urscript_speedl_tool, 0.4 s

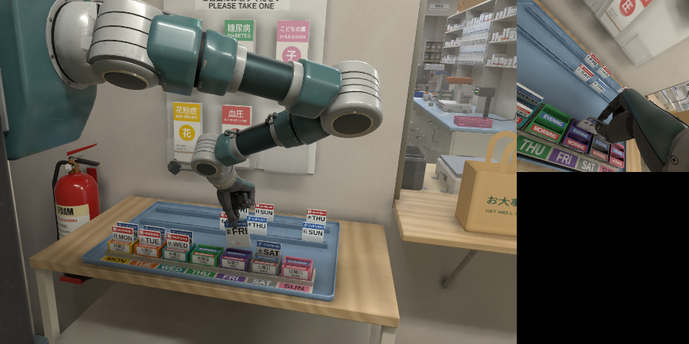R -44 396 908, 17 99 -1, 31 -4 95, 0, tips 15 38 124, 16 53 126, 7 45 63, -10 42 56, -22 42 51. Base. Camera 527, 1 28 96, 100 -3 0

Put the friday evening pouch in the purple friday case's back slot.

speedl(in_tool([0.011, -0.002, 0.028, -0.07, 0.02, 0.01]), a=5)
rq_move(255)
set_thumb([0.000, 0.000, 0.000])
set_index([0.000, 0.000, 0.000])
set_middle([0.000, 0.000, 0.000])
set_ring([0.000, 0.000, 0.000])
set_little([0.000, 0.000, 0.000])
set_base([0.000, 0.000, 0.000])
